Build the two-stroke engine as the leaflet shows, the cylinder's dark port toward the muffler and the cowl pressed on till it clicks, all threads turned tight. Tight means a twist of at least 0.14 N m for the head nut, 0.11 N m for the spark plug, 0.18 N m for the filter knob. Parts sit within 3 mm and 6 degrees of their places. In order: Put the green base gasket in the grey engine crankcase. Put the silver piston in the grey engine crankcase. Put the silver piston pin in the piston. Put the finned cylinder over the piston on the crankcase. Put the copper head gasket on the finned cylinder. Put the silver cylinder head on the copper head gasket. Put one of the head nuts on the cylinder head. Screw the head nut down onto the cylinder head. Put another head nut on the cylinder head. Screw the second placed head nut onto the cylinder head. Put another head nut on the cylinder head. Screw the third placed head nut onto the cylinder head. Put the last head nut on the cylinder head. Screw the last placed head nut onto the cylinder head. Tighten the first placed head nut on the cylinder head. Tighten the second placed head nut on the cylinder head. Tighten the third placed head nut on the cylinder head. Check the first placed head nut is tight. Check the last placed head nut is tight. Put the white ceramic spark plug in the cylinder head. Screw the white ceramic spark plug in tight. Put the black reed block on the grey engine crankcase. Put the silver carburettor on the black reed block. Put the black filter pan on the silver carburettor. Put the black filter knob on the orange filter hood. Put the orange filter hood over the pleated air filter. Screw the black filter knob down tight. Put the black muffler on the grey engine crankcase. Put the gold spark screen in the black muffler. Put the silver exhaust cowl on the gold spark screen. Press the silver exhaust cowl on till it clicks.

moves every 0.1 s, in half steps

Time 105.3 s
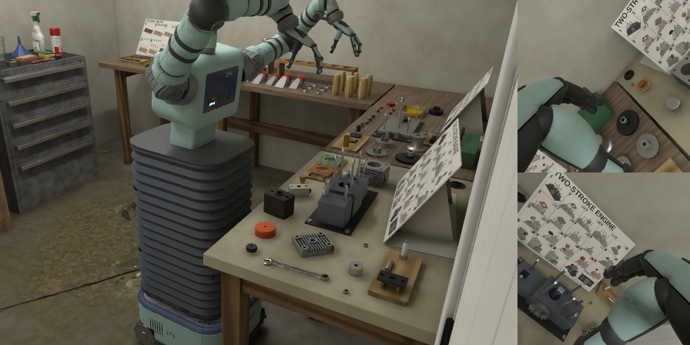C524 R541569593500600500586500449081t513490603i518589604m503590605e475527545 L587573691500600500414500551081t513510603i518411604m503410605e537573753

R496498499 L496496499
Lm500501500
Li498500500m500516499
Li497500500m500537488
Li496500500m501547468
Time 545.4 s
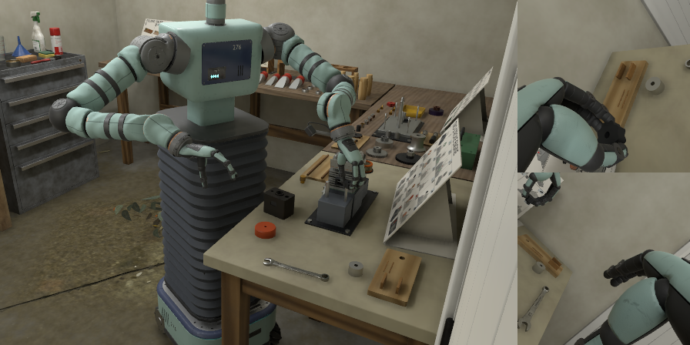C524 R488623510545587477577450460081t513490603i518589604m503589605e378598554 L571629527500600500444500583023t513478604i518443605m503442605e574589618

B512485577
B512485575
B512486570
B511487565
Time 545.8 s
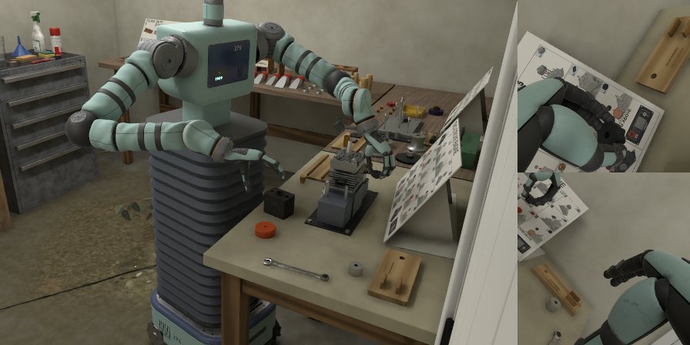C524 R516623509549587488584450478081t513490603i518589604m503589605e399598527 L593629545500600500427500568023t512478604i518443605m503442605e575589634

B509488560
B508489553
B507491544
B506493536
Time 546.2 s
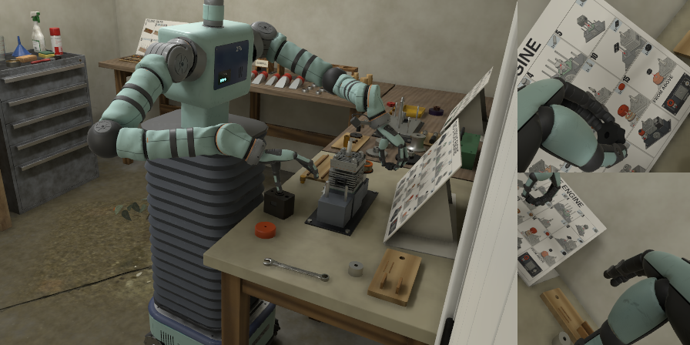C524 R535623512550587496586450492081t513490603i518589604m503589605e418598511 L605629559500600500417500556023t512478604i518443605m503442605e573589646

B505495528
B503496519
B501498509
hold
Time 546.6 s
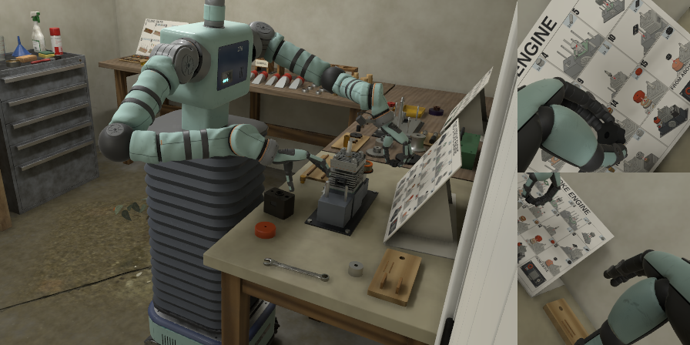C524 R541623513550587498586450496081t513490603i518589604m503589605e426598506 L609630564500600500414500552023t512478604i518443605m503442605e572589650

hold
hold
hold
R486520512501502509500t500504501i500499500m500499500 L490496533500506500500
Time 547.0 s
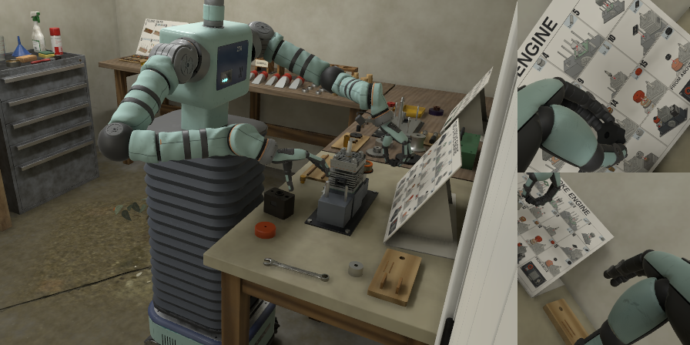C524 R540624514549587498587451496081t513490603i518589604m503589605e426598506 L608629565500600500415500552023t512478604i518443605m503442605e572589650

R469544526500502519500t500509501i500495501m500495500 L478494564500510500500
R460556536501502523500i500495501 L472492585500514500500
R454562540503504526500i500497500m500495500 L469492595500516500500
R452564540502504528500i500500499m500495500 L468494597501516502500
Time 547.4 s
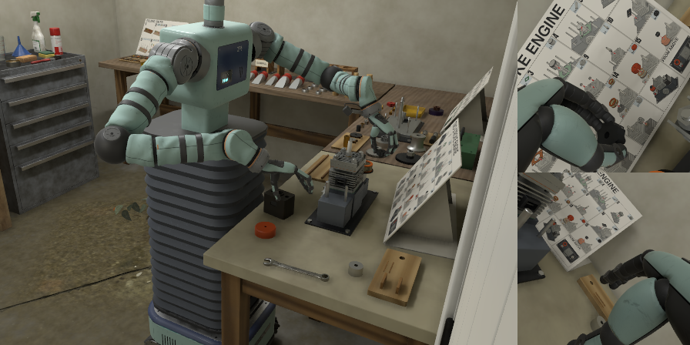C524 R530638521533595499594467492071t513498604i517580607m503584605e422601509 L602628583501600499421501561023t512478604i518443605m503442605e575593669

R455568537501504530500i500502499 L468494597501516502500
R456568535501504530500i500503498m500497500 L467494594501516502500
R456566535502504528500 L469492595502516501500t502489498m501505498
R459558531501502523500i501505499m500500499 L469492595502518501500
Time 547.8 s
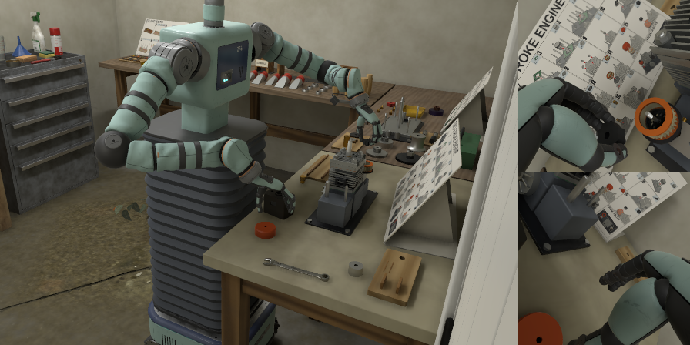C524 R520654529512599499599488489069t513499604i517579607m503580605e421605513 L596627604501600500429501570023t512478604i518443605m503442605e573592692

R464550529502502521500i501504499m500499500 L469494595501516502500
R472540525501502517500i500499499 L469494587501514502500
R480528519500502513500i500498499 L473494575501514502500
R489512507i500499499 L479496561502512501500
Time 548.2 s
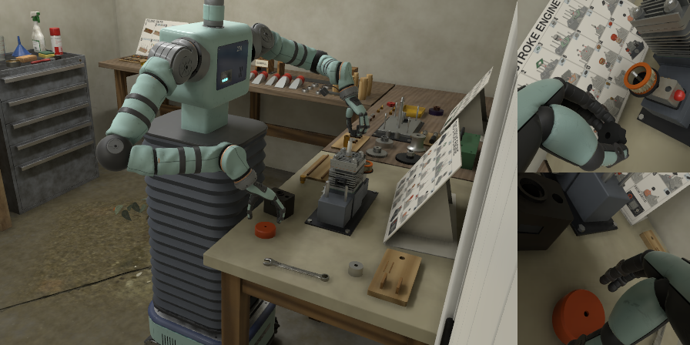C524 R514662533501600500599499488068t513499604i518579606m503580605e420609516 L590626622501600500437501578023t513479605i518443605m504443605e567586712

R496502501m500501500 L485496543502508501500
L491496522
hold
hold
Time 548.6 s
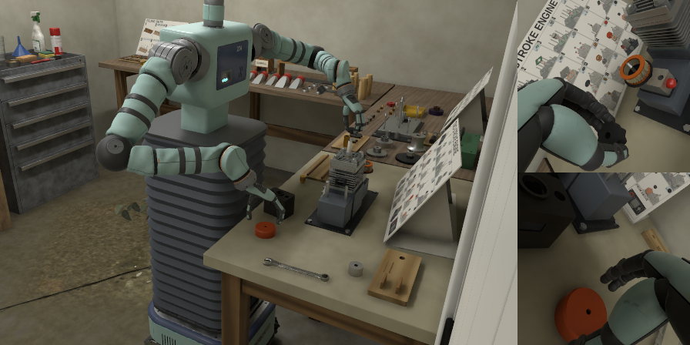C524 R514662533500600500599500488069t513499604i518580605m503580605e420609516 L589626626500600500439500579023t513479605i518443605m504443605e564583718

hold
R499496502
hold
L498498501
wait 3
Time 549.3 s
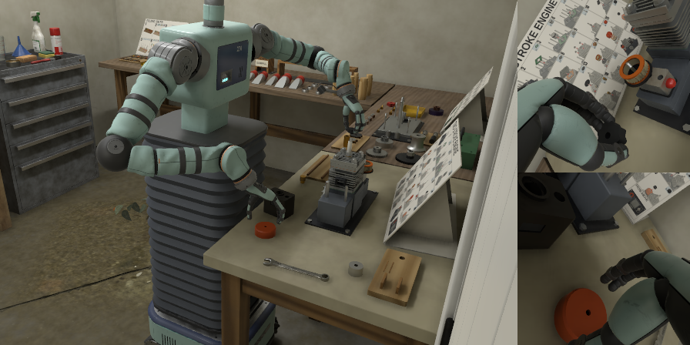C524 R514662533500600500599499488069t513499604i518580605m503580605e420609516 L588626626500600500439500579023t513479605i518443605m504443605e564583718

R503514497501500502500
R506530494
R503530497
R498524499 Lt501487497m500503499
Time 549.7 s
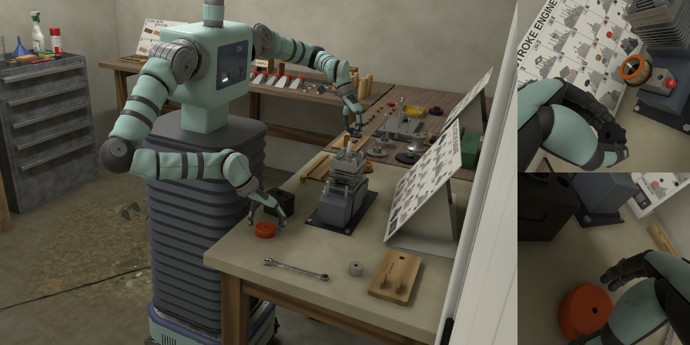C524 R515667532499600501599501488069t513499604i518580605m503580605e422611517 L588626626500600500439500579023t513479605i518443605m504443605e564583718

R498514501
hold
hold
hold
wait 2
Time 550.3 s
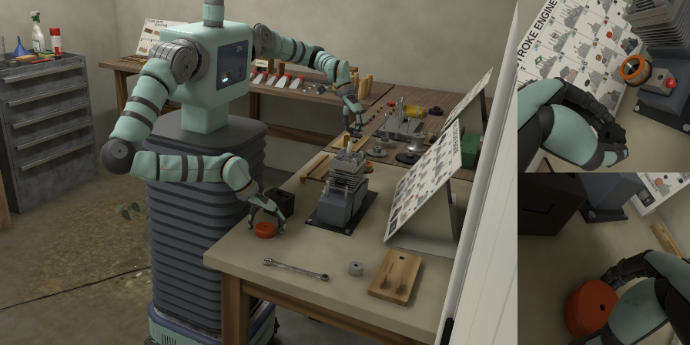C524 R515669533499600500599501488069t513499604i518580605m503580605e422612518 L588626626500600500439500579023t513478605i518443605m503442605e564583718

R499498498
hold
hold
hold
R499496502500498500500t500507500i500495500m500495500
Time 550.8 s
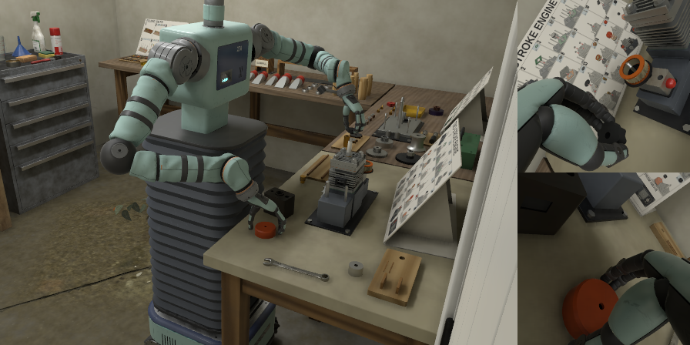C524 R515670532499600500599501488069t513499604i518580605m503580605e422612517 L588626626500600500439500579023t513478605i518443605m503442605e564583718

hold
Rt500507500m500495500
Rt500506500i500496500m500495500
Rt500506500i500495500m500495500
Rt500501500m500499500
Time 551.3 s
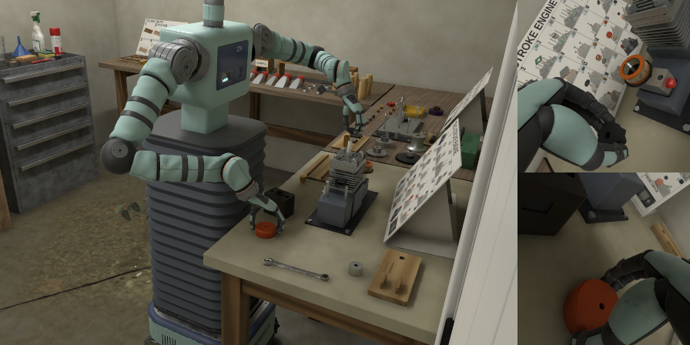C524 R515669532499600500599501489056t513506604i518574605m504574605e422612517 L588626626500600500439500579023t513478605i518443605m503442605e564583718

Rt500504500i500499500
Rt500509500i500497500m500498500
Rt500514499i500495500m500496499
Ri500494500
R499492502i500492500m500495499
R508464507
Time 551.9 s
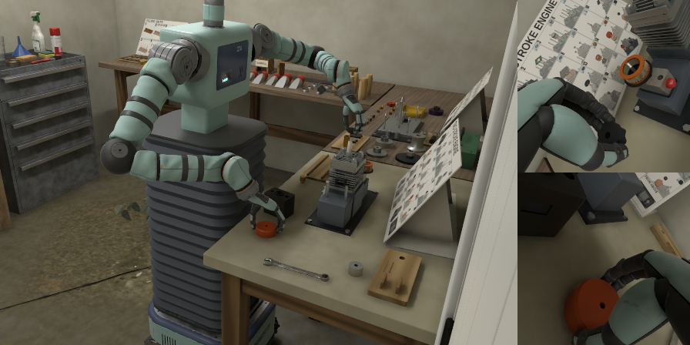C524 R516668533499600500599501489054t513508604i518574605m503574605e422612517 L588626626500600500439500579023t513478605i518443605m503442605e564583718

R518436516500498500500
R535422529
R550420540
R557420547
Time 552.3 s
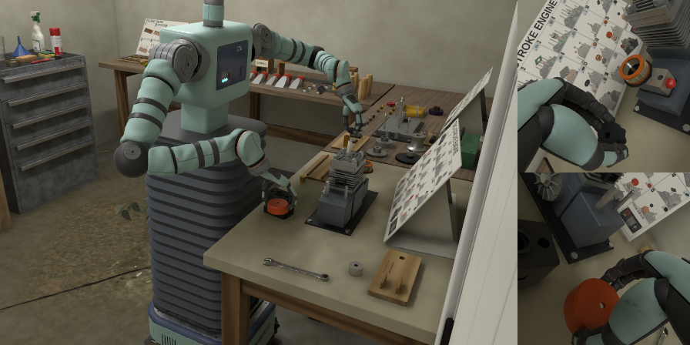C524 R525651539499600500599501489054t513508604i518574605m503574605e431612514 L588626626500600501439500579023t513478605i518443605m503442605e564583718

R557422547
R559422547
R558422549
R558422549
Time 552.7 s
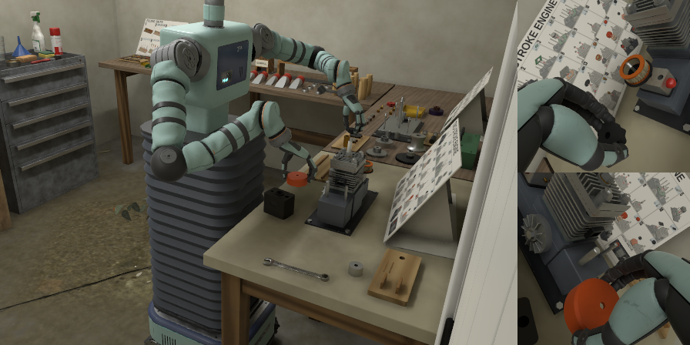C524 R538635550499600500599501489054t513508604i518574605m503574605e453614513 L588626626500600501439500579023t513478605i518443605m503442605e564583718

R558424549501498498500
R558424549
R557422547
R557422547
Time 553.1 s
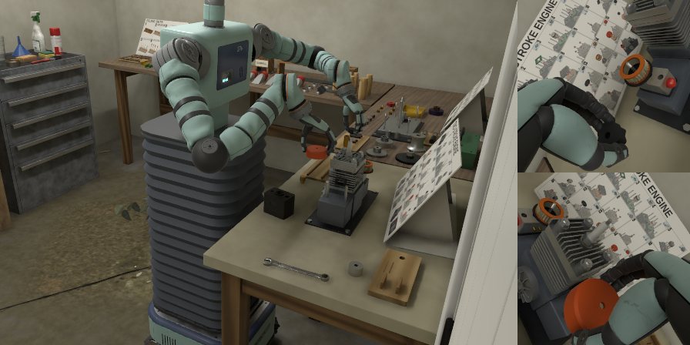C524 R552618561500600500600500490054t513508604i518574605m503574605e478608515 L589626626500600501439500579023t513478605i518443605m503442605e564583718

R558426549500498500500
R563438553e595458539
R569452556t501512500i499492500m500495500e585466551
R574472560e574474560
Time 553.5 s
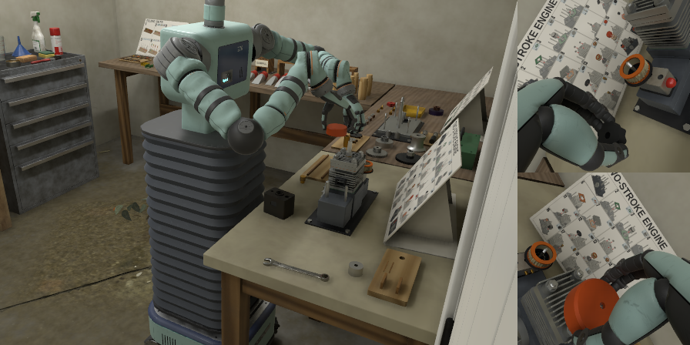C524 R567606573499600500600501491054t513508604i518574605m503574605e500598523 L589626626500600500439500579023t513478605i518443605m503442605e564583718

R577492563
R572518560
R565540553499498496500
R555560546e521504542
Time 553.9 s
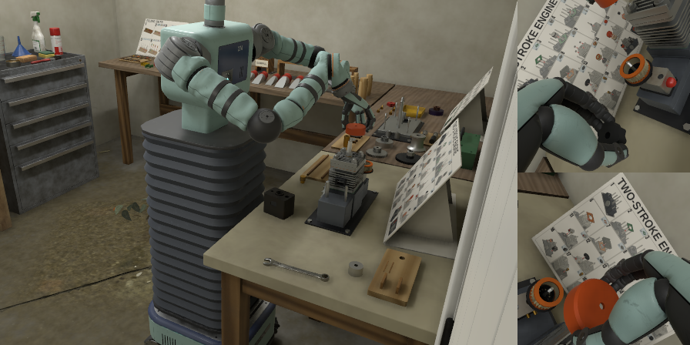C524 R584612586499600500600501492054t513508605i518574605m503574605e511596538 L589626626500600500439500579023t513478605i518443605m503442605e564583718

R547576537e514500529
R539582529e508508530
R530576524
R520562517
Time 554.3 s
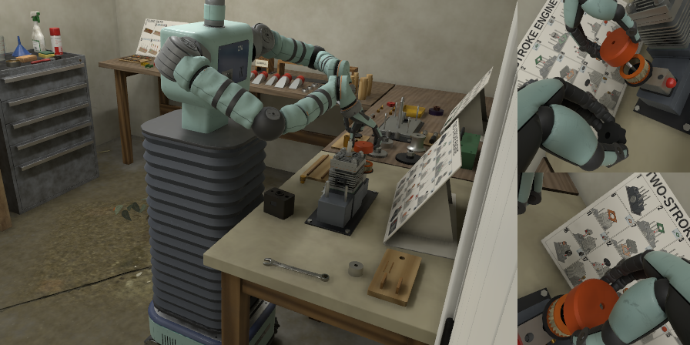C524 R592629593499600499600501492054t513508605i518574605m503574605e514597545 L589626626500600500439500579023t513478605i518443605m503442605e564583718

R510546509
R499526502
hold
R497498497
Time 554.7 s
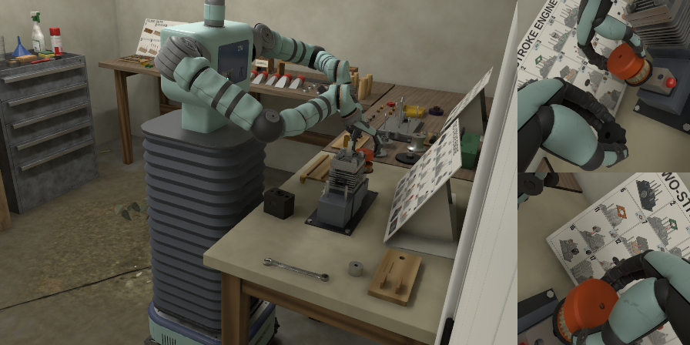C524 R593634594500600500600500492054t513508605i518574605m503574605e513599547 L589626626500600500439500579023t513478605i518443605m503442605e564583718

hold
hold
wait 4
R500496494501500502500
R504496489
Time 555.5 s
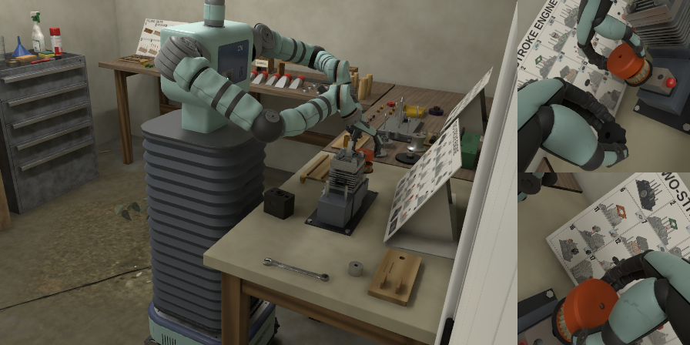C524 R594634593499600500600501492054t513508605i518574605m503574605e513599547 L589626626500600500439500579023t513478605i518443605m503442605e564583718

R503496490501500502500
hold
hold
R496496501
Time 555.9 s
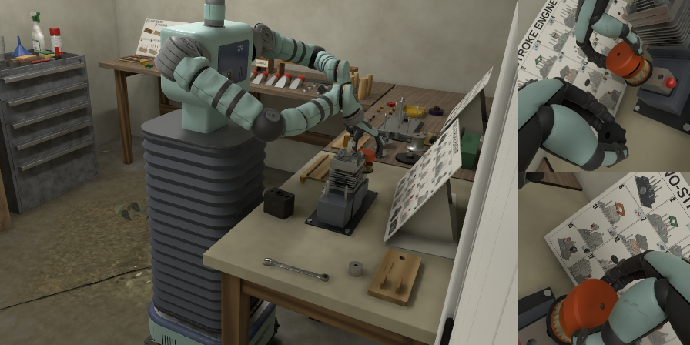C524 R594634592498600501600502492054t513508605i518574605m503574605e514598547 L589626626500600500439500579023t513478605i518443605m503442605e564583718

R494498500502500501500
R496504499
R496512499
R496518499
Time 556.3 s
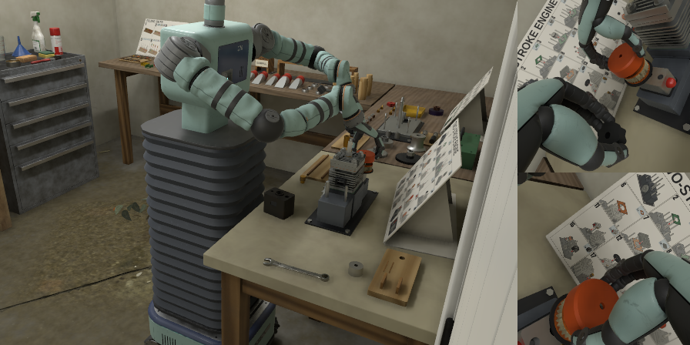C524 R594636592498600502600503492054t513508605i518574605m503574605e513599547 L589626626500600500439500579023t513478605i518443605m503442605e564583718

R498520499
R498524499
R496526499
R494518498
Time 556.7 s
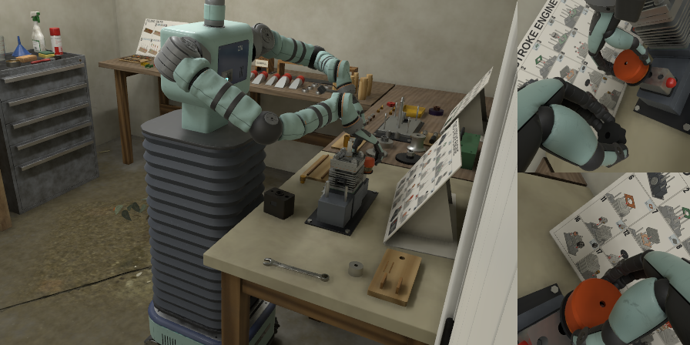C524 R594641592498600502600502492054t514508605i518574605m503575605e512601548 L589626626500600500439500579023t513478605i518443605m503442605e564583718

R495508496
Rt499511499m501494500
hold
R498498499500500500500
hold
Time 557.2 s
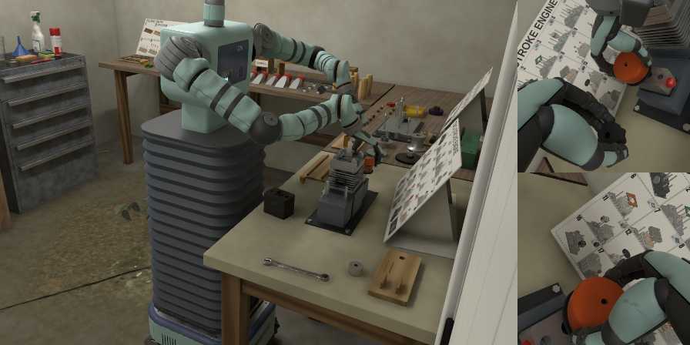C524 R594642592498600501600502492054t514508605i518574605m504575605e512601548 L589626626500600500439500579023t513478605i518443605m503442605e564583718

R497498497
hold
hold
R496496499
hold
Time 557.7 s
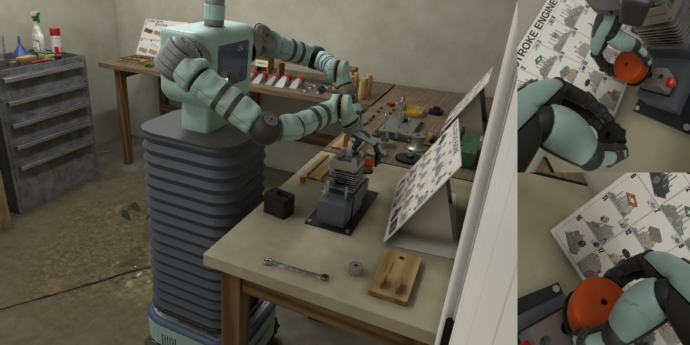C524 R594642592498600501600502492054t513508605i518573605m504575605e512601548 L589626626500600500439500579023t513478605i518443605m503442605e564583718

hold
hold
hold
R496502499t499506500i500496500m500497500
R497504497499502502500t500501500i500499500m500499500
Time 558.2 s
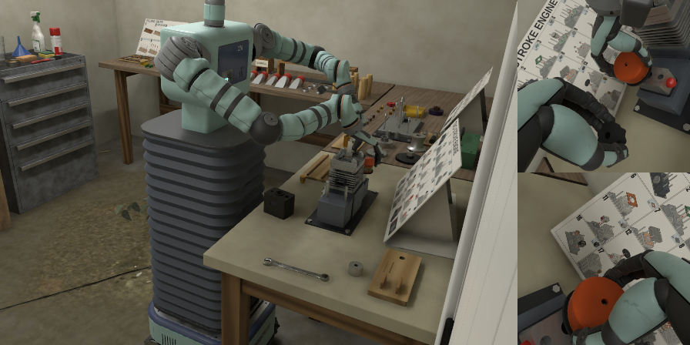C524 R594642592498600501600502492054t513508605i518574605m504575605e512601548 L589626626500600500439500579023t513478605i518443605m503442605e564583718

R495504496t500499500i500501500m500501500
Rt500498500i500502500m500502500
R497500497502498501500t500498500i500502500m500502500
Rt500497500i500502500m500503500
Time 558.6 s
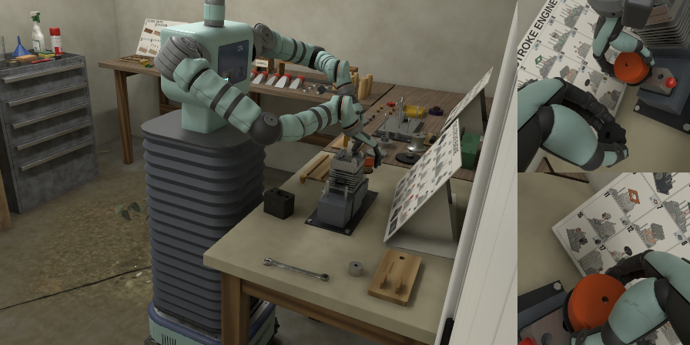C524 R594643592497600502600503492059t514506605i518576605m504577605e512602548 L589626626500600500439500579023t513478605i518443605m503442605e564583718

Rt500493500i500505500m500505500
Rt499493500i500503500m500503500 Lt500488497m500502500
R498496501
R498494501496500499500
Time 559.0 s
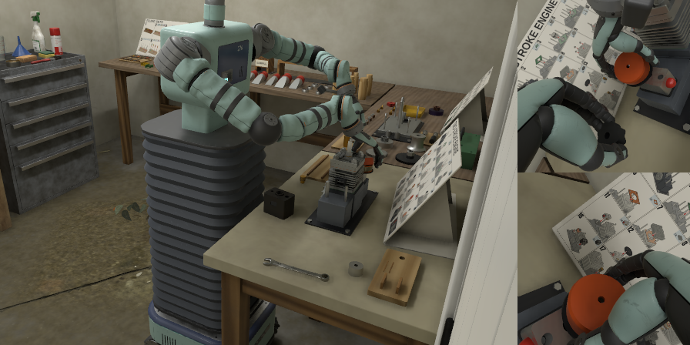C524 R594643592497600502600503492069t513499605i518580605m504580605e512601548 L589626626500600500439500579023t512478605i518443605m503442605e564583718

R498492501492500498500
R497490503492500498500
R497490503492500498500
R499490504490500497500
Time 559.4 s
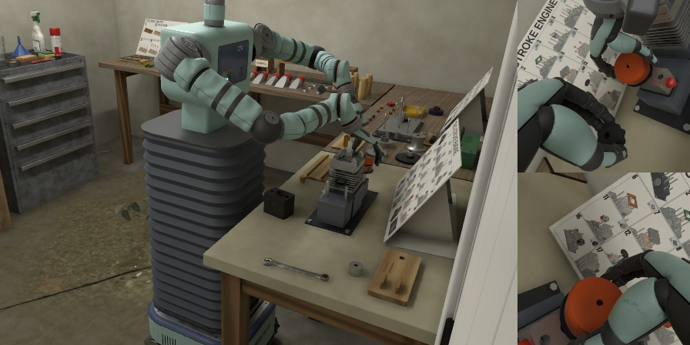C524 R594641593499600495600501492069t513498605i518579605m504580605e513601549 L589626626500600500439500579023t512478605i518443605m503442606e564583718

R499492504490500497500
R497494503494500498500
hold
hold
R497496497
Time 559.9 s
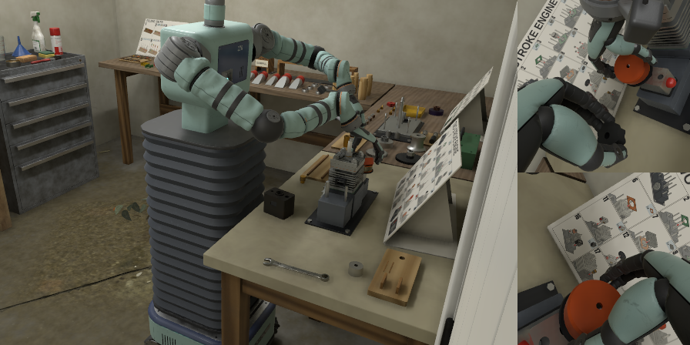C524 R594641593500600491600500492069t513498605i518579605m504580605e514600550 L589626626500600500439500579023t512478605i518443605m503442606e564583718

hold
Lt503488497m500504499
R496496499
R497496497
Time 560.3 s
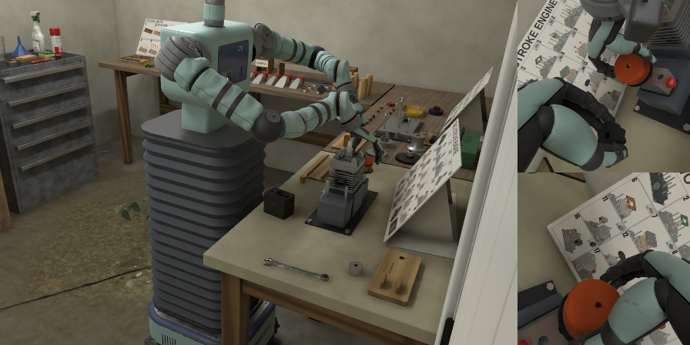C524 R594640593500600491600500492069t513498605i518579605m504580605e514600550 L589626626500600500439500579023t513478605i518443605m503442605e564583718

hold
hold
Ri499499500
R496496501500502500500t500504500i499495500m500495500
hold
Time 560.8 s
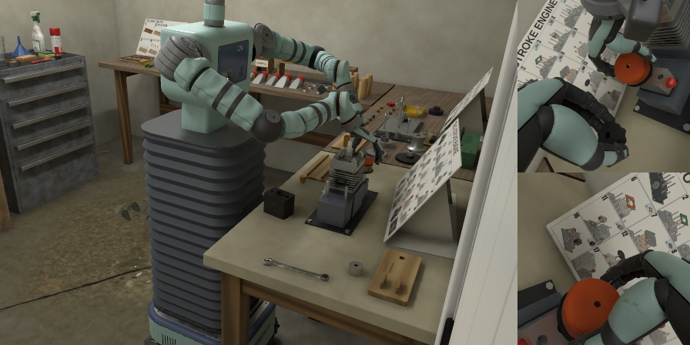C524 R594640593500600491600500491067t513499605i518578605m504580605e513600550 L589626626500600500439500579023t513478605i518443605m503442605e564583718

R498498499t500504500i500495500m500495500
Rt500504500i500495500m500495500
Ri500495500m500495500
Rt500504500i501500500m500495500
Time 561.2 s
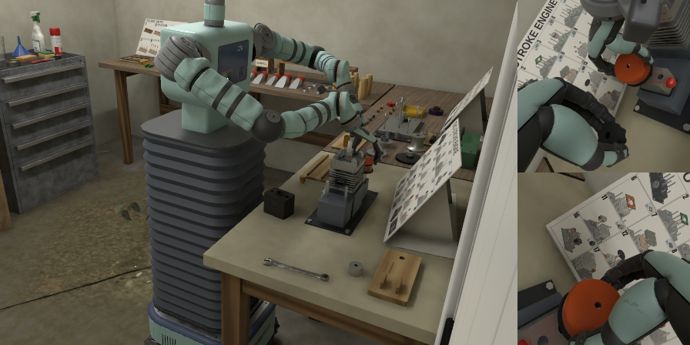C524 R594641593499600491600500491057t513503605i517573605m504573605e514600550 L589626626500600500439500579023t513478605i518443605m503442605e564583718

Rt500499500i500499500m500500499
Rt500505500i500496500m500499500 Lt500488497m500503499
R496496499500498500500t500510500i500492500m500497500
Rt500515500i500491500m500495500
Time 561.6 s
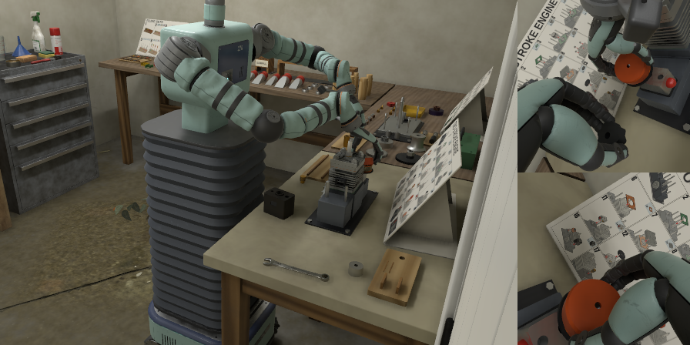C524 R594641593499600491600500492056t513504605i518572605m504573605e514600550 L589626626500600500439500579023t513478605i518443605m503442605e564583718

hold
Rt501514499i499490499m500494499
hold
R498496499504504499500
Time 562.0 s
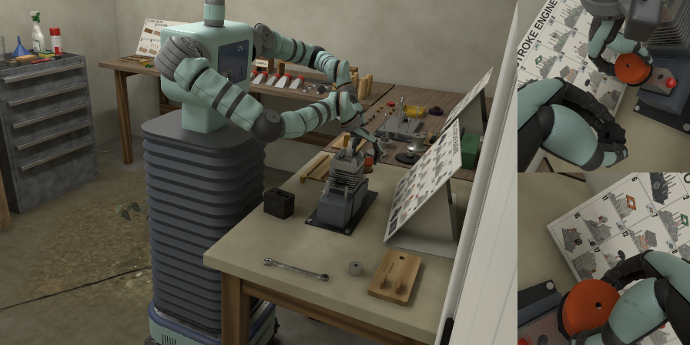C524 R594641593499600491600500492054t513505605i518571605m503572605e513600550 L589626626500600500439500579023t512478605i518443605m503442605e564583718

R499494498508506500500
R497494495508506500500
R497494495508508500500
R497494497510508501500
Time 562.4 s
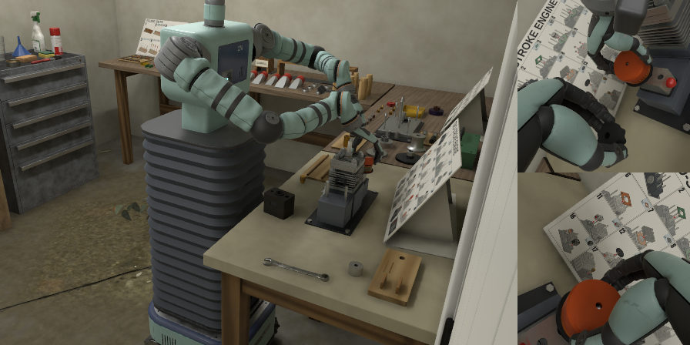C524 R594640592499600498599501487054t513505604i518571605m503572605e513601550 L589626626500600500439500579023t512478605i518443605m503442605e564583718

R497494497510508501500
R497494497508508500500
R497494497508506500500
R499494498511506499500
